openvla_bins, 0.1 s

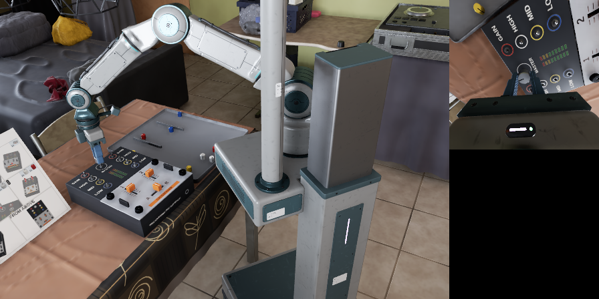R -408 25 1307, 5 83 56, 55 44 -71, 25. Base. Camera 842, -6 -83 -56

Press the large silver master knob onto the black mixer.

128 131 130 128 128 128 0 128 128 128
